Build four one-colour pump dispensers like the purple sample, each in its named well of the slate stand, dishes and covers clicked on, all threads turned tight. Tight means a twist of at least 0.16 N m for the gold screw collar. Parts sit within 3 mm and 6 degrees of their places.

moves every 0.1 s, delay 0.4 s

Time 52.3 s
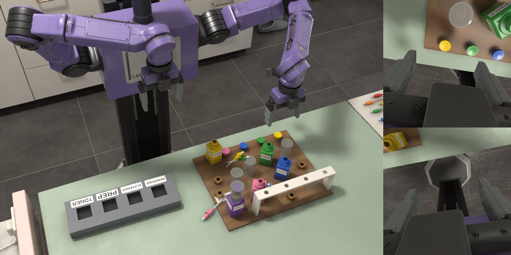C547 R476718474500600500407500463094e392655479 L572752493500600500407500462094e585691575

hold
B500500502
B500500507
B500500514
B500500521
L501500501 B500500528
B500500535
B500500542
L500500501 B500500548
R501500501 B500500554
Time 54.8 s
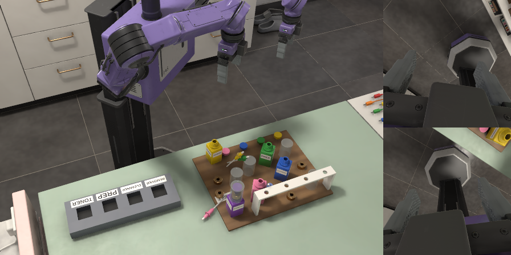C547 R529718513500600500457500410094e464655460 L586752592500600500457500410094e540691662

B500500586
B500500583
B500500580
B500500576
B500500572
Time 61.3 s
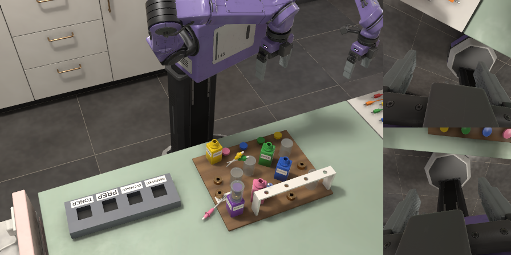C547 R559718511500600500419500441094e477655495 L647752552500600500420500440094e640690636

R501500501 L501500501 B500500472
B500500480
L501500501 B500500487
hold
hold
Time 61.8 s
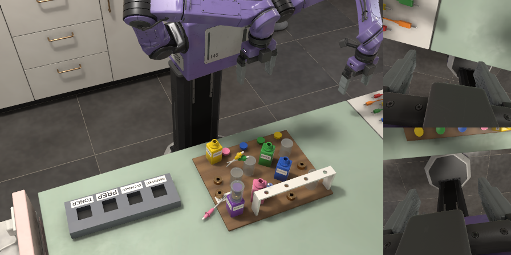C547 R546718505500600500411500455094e462655503 L639752531500600500411500454094e646690615

L500500501
hold
hold
hold
R494506494500500500460
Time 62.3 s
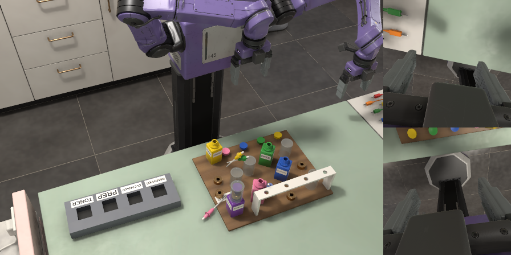C547 R542718504500600500409500459094e458655505 L637752526500600500409500458094e647690609

R488514486500499500500
R479525475
R472534466500498500500e475522481
R467540459500497500500
R464544456
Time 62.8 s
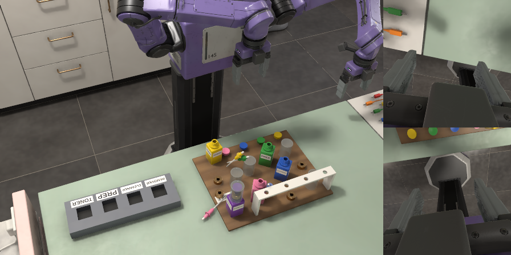C547 R542718504500600500409500458082e458655505 L637753527500600500409500458094e647691610

R463545455500497500500
R463545456500497500500e469533483
R464544457e471534485
R466541460499497501500e475532487
R472534466
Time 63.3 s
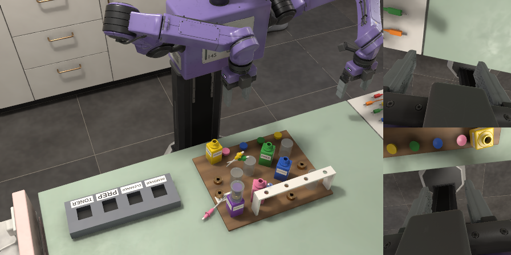C547 R531732489501600500410501456054e449663498 L637753527500600500409500458094e647691610

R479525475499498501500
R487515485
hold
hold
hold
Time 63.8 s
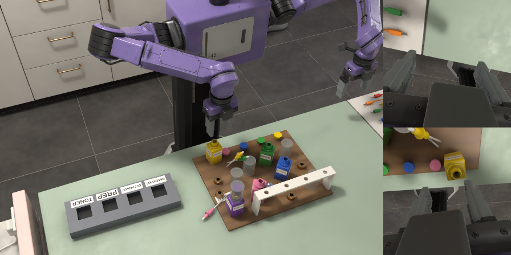C547 R518748474500600500412500453054e438676492 L637752527500600500409500458094e647691610

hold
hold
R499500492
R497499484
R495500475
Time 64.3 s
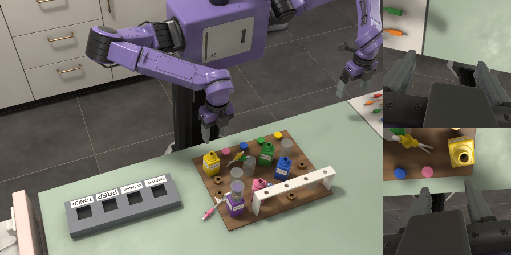C547 R516751471500600500412500452054e436678492 L637753527500600500409500458094e647691610

R494499470
R494500470
R495499474
R497500483
hold
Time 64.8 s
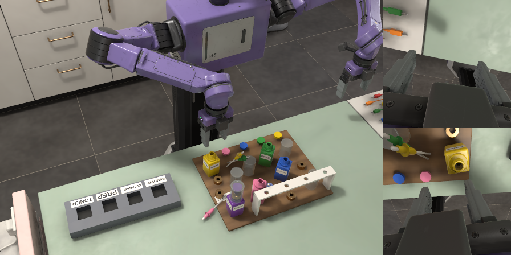C547 R515751466500600500412500452054e437679491 L637752527500600500409500458094e647691610

hold
hold
hold
R500511500e498508497
R500522500
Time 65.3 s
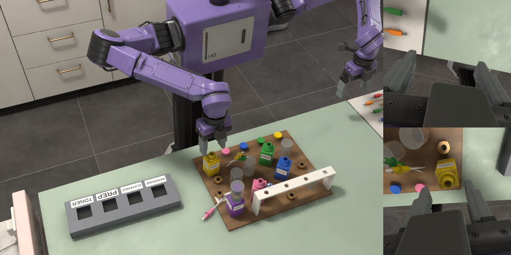C547 R513751458500600500412500452054e438680490 L637753527500600500409500458094e647691610

R500532500
R500535500500500499500
R500533500
R499529501
R499519500
hold
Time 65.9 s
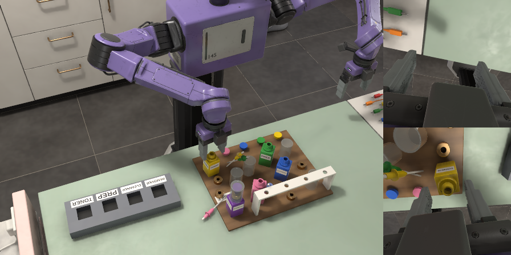C547 R513757458500600500412500452054e438682489 L637753527500600500409500458094e647691610

R500504500
hold
hold
hold
R500500500500500500460
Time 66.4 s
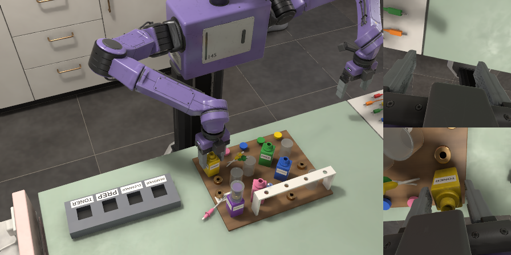C547 R513766458500600500412500452054e438686487 L637752527500600500409500458094e647691610

R500500500500500500460
R500500500500500500460
hold
hold
hold
hold
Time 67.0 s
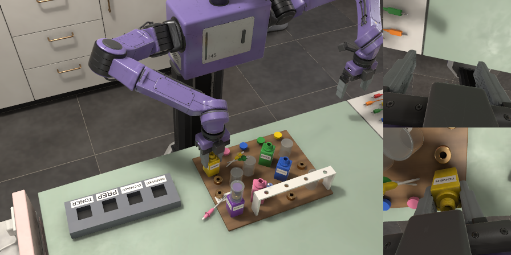C547 R513766458501600500412500452039e438686487 L637752527500600500409500458094e647691610

hold
R499490500
R497481499e495496504
R491472496e489494508
R482469492500501500500e483497510
R466473485500502500500e473503514
R451478477e465510517
R439486472500503501500e461517519
R433492470500503501500
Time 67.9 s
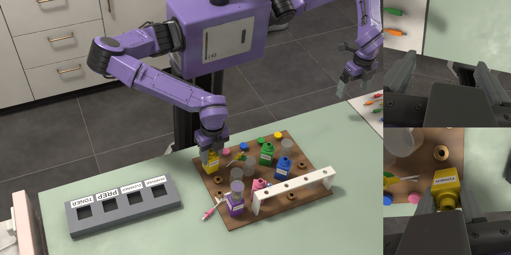C547 R512761458501600500412501452039e437685488 L637753527500600500409500458094e647691610

R431497469500504501500
R430499469500504501500
R430500468
R429500468500503501500
R429500468500503501500e481522513
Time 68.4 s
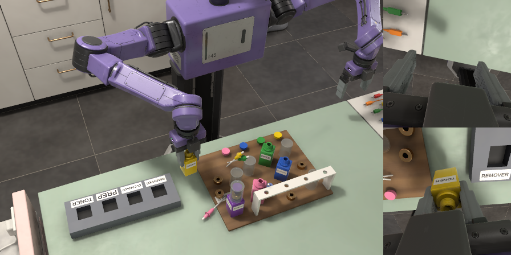C547 R495754450501600500411501455039e424689494 L637753527500600500409500458094e647691610

R428501468500504501500e485520511
R429501468e489517508
R429501468500504501500
R429501468
R429502469500504501500
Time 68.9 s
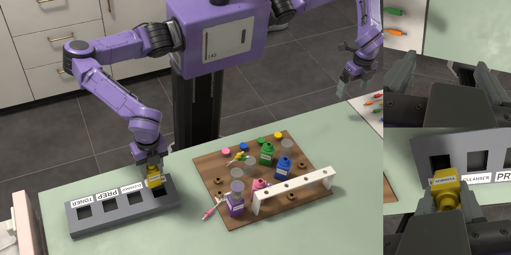C547 R468753437501600500409501459039e413697501 L637752527500600500409500458094e647691610

R430504469
R433506470500503501500
R443509474499503501500
R456510480
R472508487
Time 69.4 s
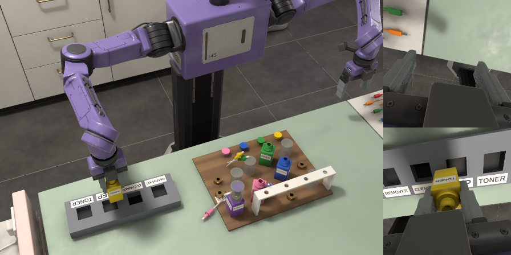C547 R441754425501600501407501463039e411701503 L637752527500600500409500458094e647691610

hold
R494501497
hold
hold
hold
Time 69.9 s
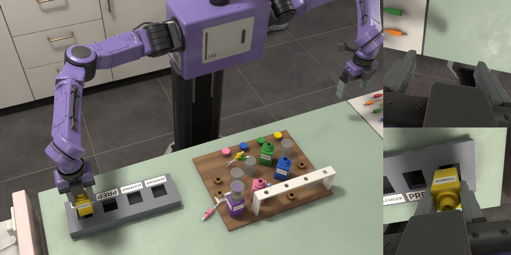C547 R420757415501600500406501466039e414700499 L637752527500600500409500458094e647691610

R500503500
R500507500501500500500
R500510500
R500511500
R500513500
R500514500
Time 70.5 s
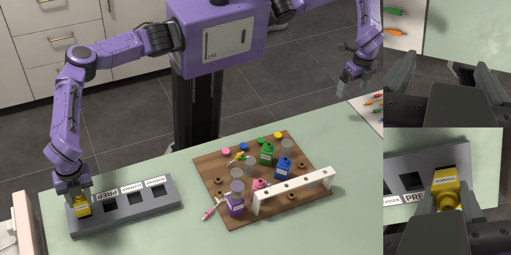C547 R419758415500600500406500466039e415700499 L637752527500600500409500458094e647691610

R500515500
R500514500
hold
hold
hold
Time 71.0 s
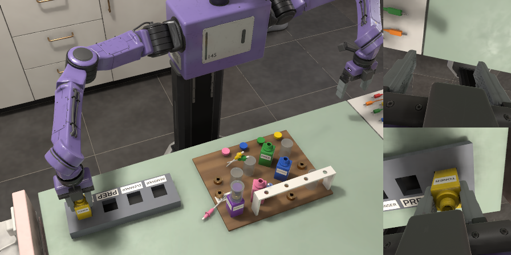C547 R419762415500600501406501466039e415701498 L637752527500600500409500458094e647691610

hold
hold
R500501500500500500513
hold
hold
hold
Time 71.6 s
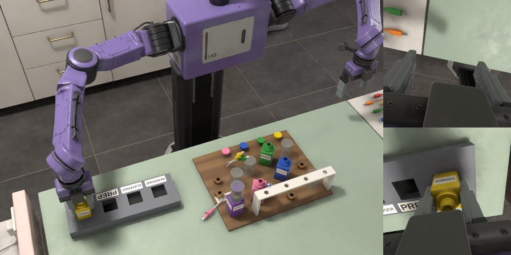C547 R419765415500600500406500466039e415702498 L637752527500600500409500458094e647691610

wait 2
R500487500
R502474501
R508460503500499500500e498493504
R518454507500497500500
R535458513500494500500
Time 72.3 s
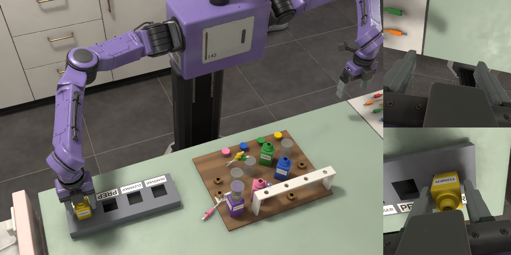C547 R419765415500600500406500466052e415702498 L637752527500600500409500458094e647691610

R550467519500492500500
R562479524500490500500
R568488526501488500503
R571494528501486500500
R572498528501486500500e504495497
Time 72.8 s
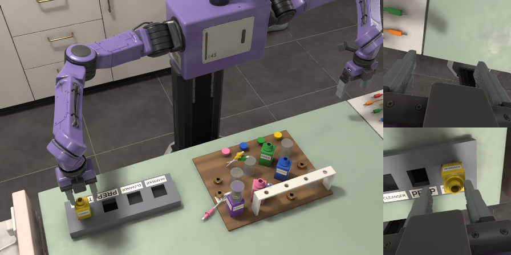C547 R424753416501600500407501464052e414699500 L637752527500600500409500458094e647691610

R572499528500487500500
R572500528500487499500
R572500528500488499500
R572501528501487499500
R572501528501488500500
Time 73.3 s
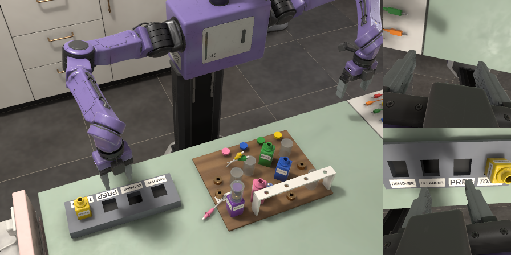C547 R448747426500600500413500450055e413697501 L637752527500600500409500458094e647691610

R573501528501487500500e528481483
R573501528501487499500
R573501528501487499500
R572501528500488499500
R572501528500488499500e543482482
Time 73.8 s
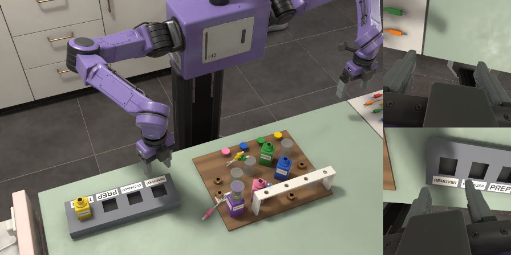C547 R476747436500600500423500436055e419691498 L637752527500600500409500458094e647691610

R573501528500488499500e546485483
R573501528500487499500e549487484
R573501528500487499500e553488485
R573501528500487499500e557490487
R573501529501487499500e558492490
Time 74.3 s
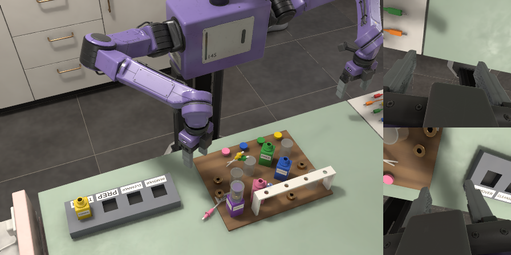C547 R500747445499600500433499425055e433683491 L637752527500600500409500458094e647691610

R573503528501487499500e560496492
R571505528500487499500e559499495
R568508527500488499500e559503497
R558510523500490499500e551506499
R546511518500492499500
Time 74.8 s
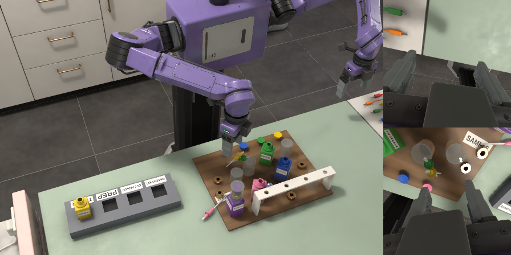C547 R531747457499600500448499414055e453678486 L637752527500600500409500458094e647691610

R529509511
hold
hold
hold
hold
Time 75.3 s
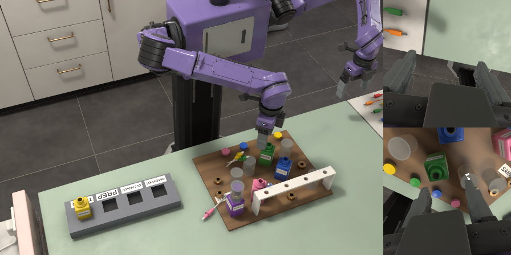C547 R555749467499600500462500408055e475679484 L637753527500600500409500458094e647691610

hold
R500512501
R500523501
R499533501
R500535501e502516492
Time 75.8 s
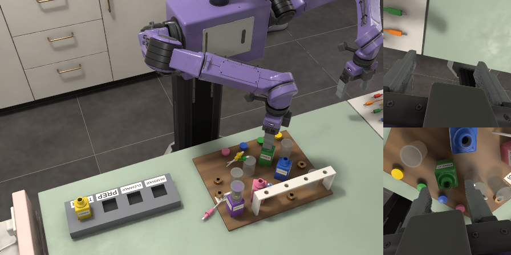C547 R559751468500600500464500407055e478680485 L637752527500600500409500458094e647691610

R500533501
R500529501
R500520500
R500511500500500499500
R500504500
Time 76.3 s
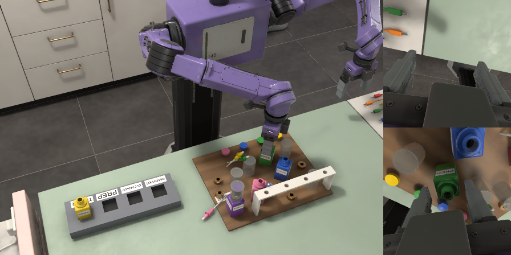C547 R559758468500600500464500407055e479683483 L637752527500600500409500458094e647691610

hold
hold
hold
R500499500500500500460
R500499500500500500460
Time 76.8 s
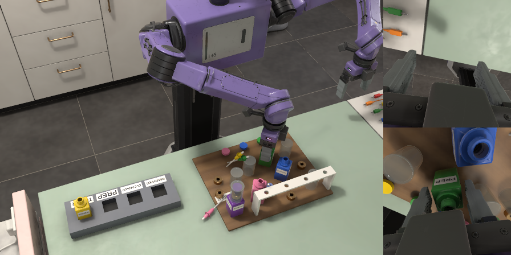C547 R559766468500600500464500407055e480686482 L637753527500600500409500458094e647691610

R500499500500500500460
hold
hold
hold
R500501501500500500461
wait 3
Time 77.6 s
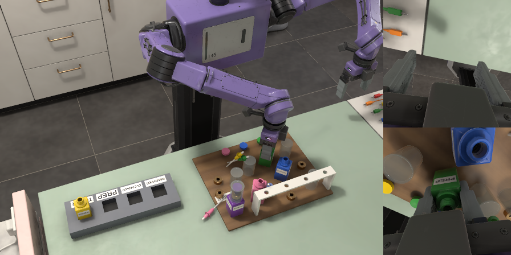C547 R559766468501600500464500407039e479686482 L637753527500600500409500458094e647691610

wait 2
R499491500
R499481500
R497470498500499500500
R494463498500498500500e491486505
R488454496500496500500e484484506
R482446493500494500500e478482507
R473442489500492500500e471481507
R464443486501491501500e465484507
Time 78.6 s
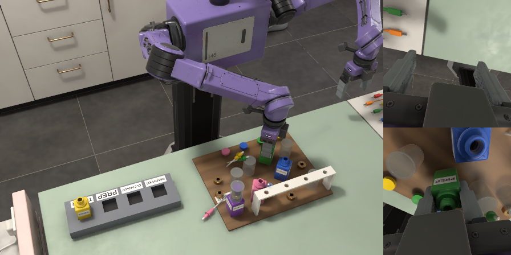C547 R559763468501600500464500407039e479684482 L637753527500600500409500458094e647691610

R452452482501490501500
R443463479501489501500
R436476476500489501500
R432487475500489501500e444509505
R430494474500490501500e444515506
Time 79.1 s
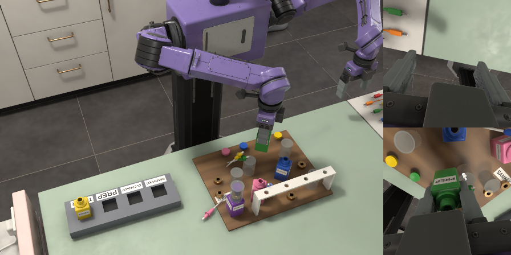C547 R551742465501600500471500404039e470678485 L637752527500600500409500458094e647691610

R429498473500490501500e446519507
R429500473500491501500e449520510
R429501473500491501500e452522511
R429501474500491501500
R429501473500490501500
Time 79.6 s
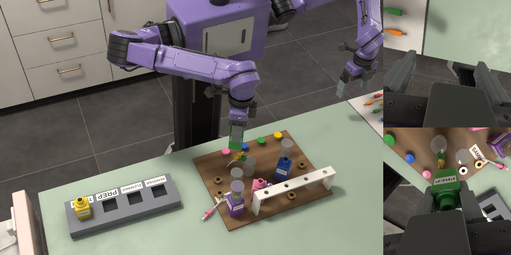C547 R528732456501600500485500401039e449678487 L637752527500600500409500458094e647691610

R429501473500490501500
R429500473500490501500
R429500473500491501500
R429501473500491501500e475521513
R429501473500491501500e478521512
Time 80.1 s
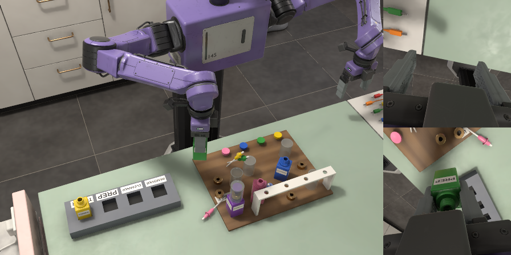C547 R501732446501600500497500400039e431686491 L637752527500600500409500458094e647691610

R429503473500490500500
R430508474500490500500
R432515475500490500500
R436527477500490501500
R442538478500489501500
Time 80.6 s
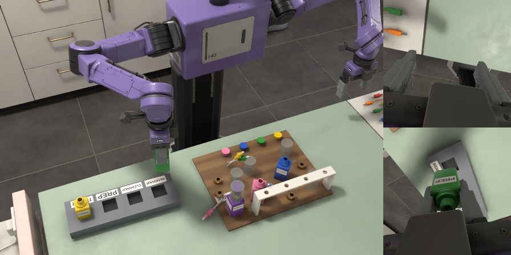C547 R474732435501600500510500401039e419694496 L637753527500600500409500458094e647691610

R452549482500490501500
R461554485500490501500
R472550489499492501500
R480541493499494501500
R488526496
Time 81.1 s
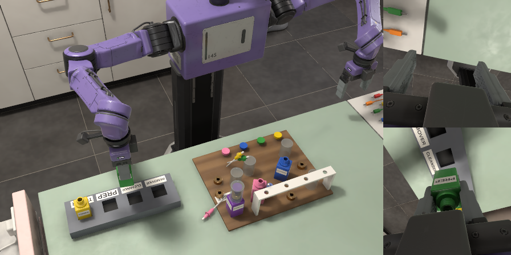C547 R449739426501600501523501403039e414700500 L637752527500600500409500458094e647691610

hold
hold
hold
hold
hold
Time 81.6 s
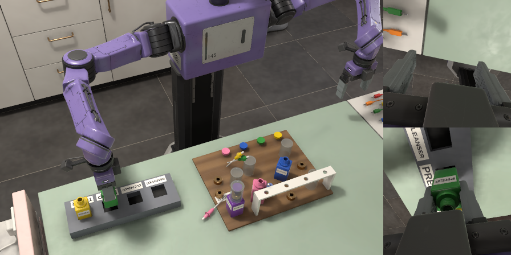C547 R438755421500600501533501406039e412705501 L637752527500600500409500458094e647691610

R500503501500499500500
R500507501500499499500
R500509501
R499511500
R500513500
R500515500
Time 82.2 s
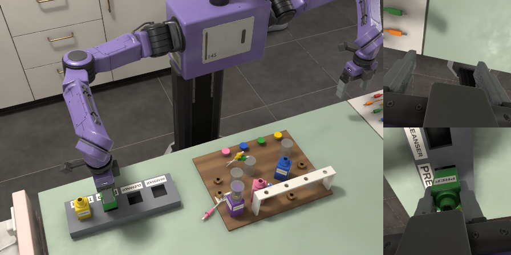C547 R437757421500600500534500406039e412706501 L637752527500600500409500458094e647691610

R500515500
R500513500
R500509500
hold
hold
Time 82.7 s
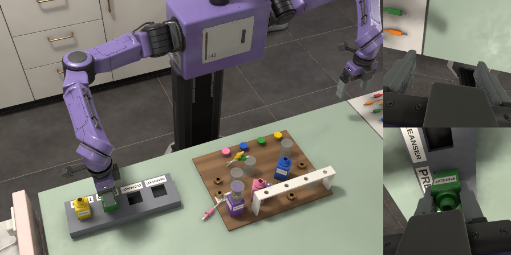C547 R437762421501600500534500406039e411707501 L637752527500600500409500458094e647691610

hold
R500501500500500500513
hold
hold
hold
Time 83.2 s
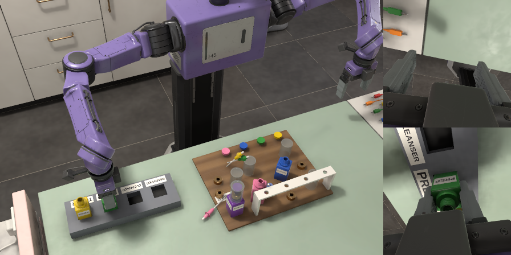C547 R437765421501600500534500406039e411707501 L637752527500600500409500458094e647691610

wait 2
R500488500
R501475501
R508461502500499500500
R518454505500497500500
R536458509500494500500
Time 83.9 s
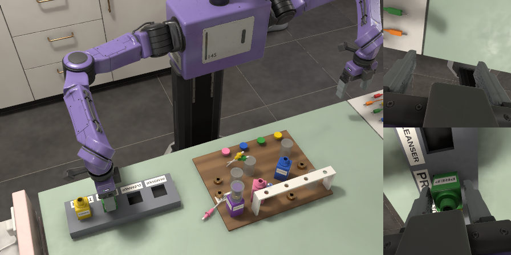C547 R437765421500600500534500406052e411707501 L637752527500600500409500458094e647691610

R552467512500492500500e509491491
R564479515501489501500
R570488517501488501503
R572494518501487500500
R573497518500487500500
